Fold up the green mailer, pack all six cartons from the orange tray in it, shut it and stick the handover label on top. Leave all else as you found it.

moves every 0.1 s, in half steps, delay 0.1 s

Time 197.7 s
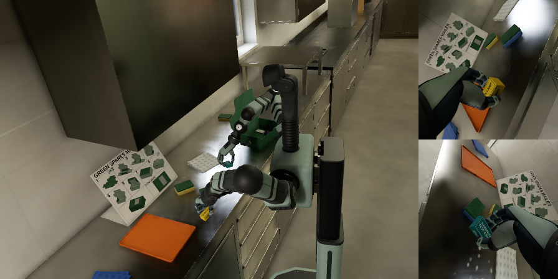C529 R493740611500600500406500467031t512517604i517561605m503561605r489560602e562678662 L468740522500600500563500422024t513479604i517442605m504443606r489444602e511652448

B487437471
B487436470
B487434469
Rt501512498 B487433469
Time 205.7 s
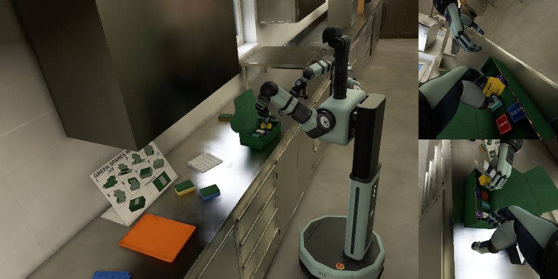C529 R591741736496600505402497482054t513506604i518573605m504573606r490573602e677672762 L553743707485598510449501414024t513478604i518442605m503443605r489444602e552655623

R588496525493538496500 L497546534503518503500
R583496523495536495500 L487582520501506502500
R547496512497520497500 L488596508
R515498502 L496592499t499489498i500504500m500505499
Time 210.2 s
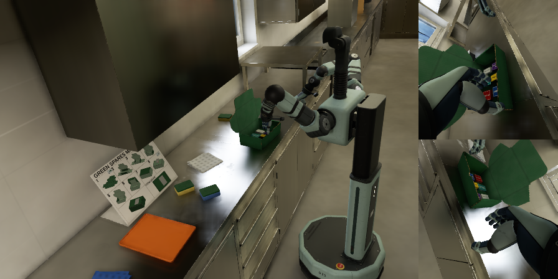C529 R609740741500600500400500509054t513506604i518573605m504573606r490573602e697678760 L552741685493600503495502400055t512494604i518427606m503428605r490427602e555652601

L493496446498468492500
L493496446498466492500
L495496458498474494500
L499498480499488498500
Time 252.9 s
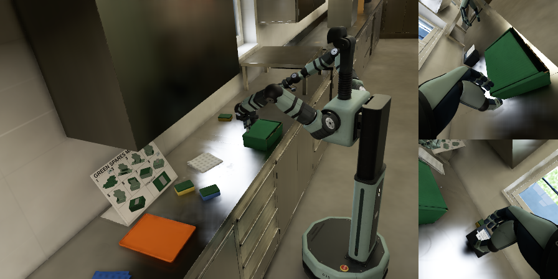C529 R572728776455589504411455506038t512512605i517563605m503562605r490562602e671660750 L525736689503600501484501401028t513484605i517444605m504443605r489443602e555656615

R467540524507520531500t500499500i500499500r500499500 L517494479496478495500t500496499i500505499m500504499r500503500e509488479
R467540522509520531500t500501500 Lt500498500i501501500m500502500r500501500
R468542526509520531500t500503500i500499500m500499500 L500500500500500500500t500495500r500501500
R470542525507520531500t501509498i500496499m500498499 Lt500495499i500502500
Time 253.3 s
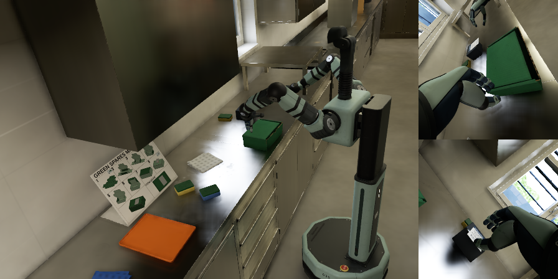C529 R564737782438577516425436515034t513514605i517561605m503561605r490561602e667673757 L528735685505600499497500400019t513478605i518447605m504446605r490445602e558652610

R471540523507520531500t500503500i501500500m500500501 Lt500499500i500499500
R471540523509520531500i500501500m500501500 Lt500499500
R470538521508518529500 Li500499500
R472536518505516526500
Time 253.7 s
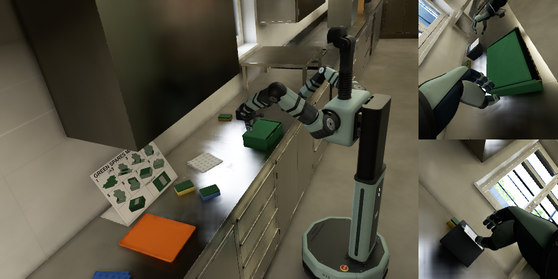C529 R557746789426560530444420520029t513518604i518560605m503561605r490561602e658690761 L528735685505600500497500400017t513476604i518446605m504446605r490446602e558652610

R482522511505510517500
R495510504503506510500 L501498498
hold
hold
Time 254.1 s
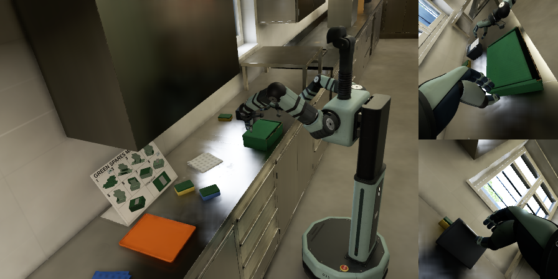C529 R554750791422550537455414522030t513518605i517560605m503561605r490561602e651703760 L528735685505600500497500400016t513475605i518447605m504446605r490446602e558652609

hold
hold
hold
hold
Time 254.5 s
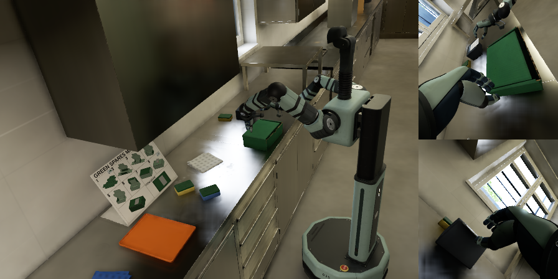C529 R554750791422550537455413522030t513518605i517560605m503561605r490561602e650704760 L528735685505600500497500400016t513475605i518447605m504446605r490446602e558652609

R499498498
R499498496
hold
hold
hold
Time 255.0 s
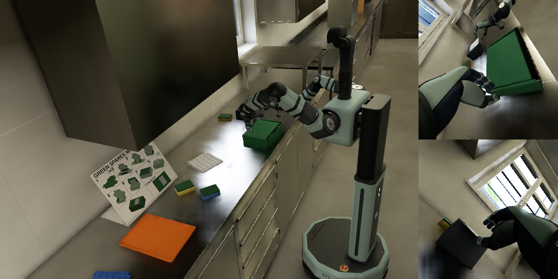C529 R553750791422550537455413522030t513518605i517560605m503561605r490561602e650704759 L528735685505600500497500400016t513475605i518447605m504446605r490446602e558652609

R486514518
R470528535t500502500i500499500m500499500r500498500
R462524533500502500500t500506500i500496500m500495500r500495500
R465508522r500495500
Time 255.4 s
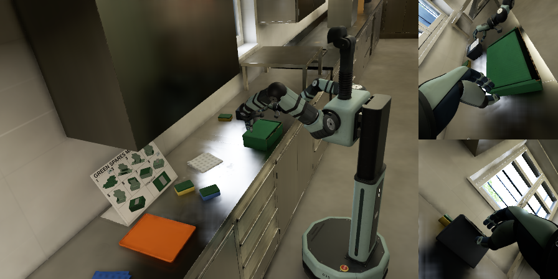C529 R549754796422550537455413522029t513519605i517560605m503561605r490560602e647709758 L528735685505600500497500400016t513475605i518447605m504446605r490446602e558652609

R481500507i500496500m500495500r500496500
R498496499t500503499i500499500m500499500
Rt500509498i500496499m500498499
Rt500502500i500498500m500498500r500498500
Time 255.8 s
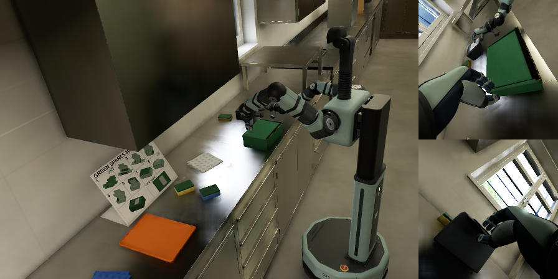C529 R545755798422550538455413522019t513525604i517556605m503556605r490555602e643713756 L528735685505600500497500400016t513475605i518447605m504446605r490446602e558652609

R502498499t500502500i500496500m500496500r500495500
Rt500501501m500496501r500495500
Rt500503500i500496500m500496500r500495500
Ri500496500m500495500r500495500
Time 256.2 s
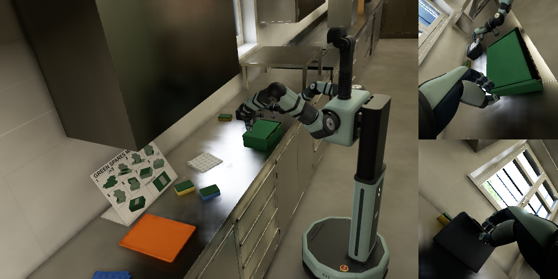C529 R545755798422550538455413522011t513528604i517552605m503552605r490551602e644712756 L528735685505600500497500400016t513475605i518447605m504446605r490446602e558652609

Rt500504500i500496500m500495500r500495500
Ri500496500m500495500r500495500
Rt500503500i500496500m500500499r500495500
Rt500504500i500495500m500501499r500499500
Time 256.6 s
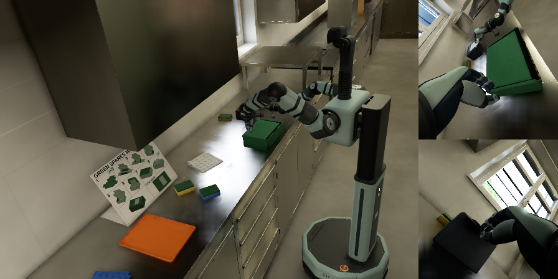C529 R545754798422550538455413522004t513531605i517548605m503548606r490546603e644712756 L528735685505600500497500400016t513475605i518447605m504446605r490446602e558652609

Rt500505500i500501500r500500499
Rt500504499i500497499m500498500r500497499
Rt501510496i500493497m500495499r500496498
Rt502515493i499488495m500493498r501495498
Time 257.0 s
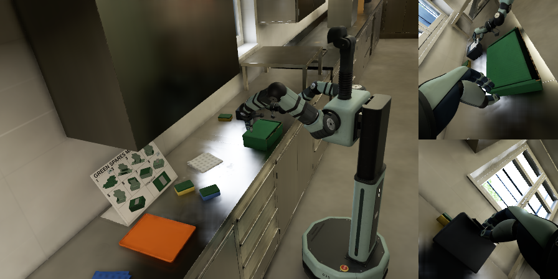C529 R545754798422550538455413522002t513533605i518548606m503548605r489546603e644712756 L528735685505600500497500400016t513475605i518447605m504446605r490446602e558652609

Rr501495498
Ri499489496
hold
hold
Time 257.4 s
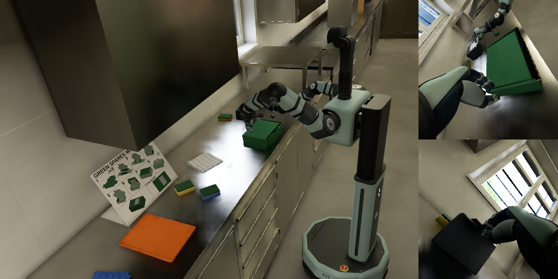C529 R545754798422549538456413522000t513536603i517546605m503547605r489545603e643712756 L528735685505600500497500400016t513475605i518447605m504446605r490446602e558652610

R498488501m501495498
R494470502
R490460503
R487448506i500493497e504482505
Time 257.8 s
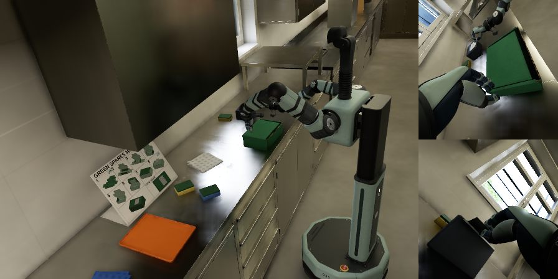C529 R544750799422550538455413522000t513535603i517544605m504544604r490543602e644710756 L528735685505600500497500400016t513475605i518447605m504446605r490446602e558652610

R485440506t501513495e505474503
R484430502i499492496
R499444465t501512495i499491496m500496498
R515466427
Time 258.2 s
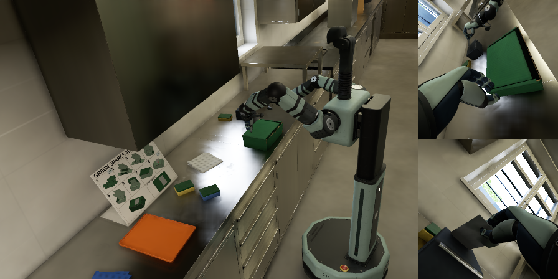C529 R540738799422550538455413522000t513537603i517545605m504545605r490541601e645703757 L528735685505600500497500400016t513475605i518447605m504446605r490446602e558652609

R523476411
R522478409
R520478409500502500500
R521480411
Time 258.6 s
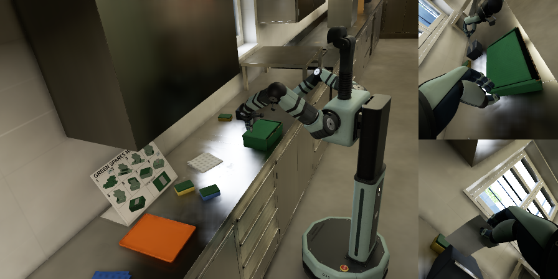C529 R544732780422550538455413522000t513537603i518545605m504545605r490541601e649692757 L528735685505600500497500400016t513475605i518447605m504446605r490446602e558652609

R522478409
R521480411
R520480414500500500500e487484489
R519484426
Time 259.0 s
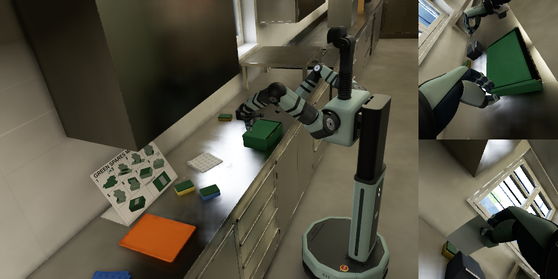C529 R549728760423550539455413523000t513537603i518545605m504545605r490541601e648685755 L528735685505600500497500400016t513475605i518447605m504446605r490446602e558652609

R513488451
R508494475
R504500491500502500500
hold
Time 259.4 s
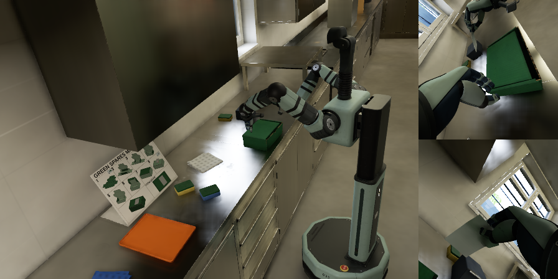C529 R550726751423550539455413523000t513537603i518545605m504545605r490541601e645682753 L528735685505600500497500400016t513475605i518447605m504446605r490446602e558652609

hold
Rt502511496
R504498499
hold
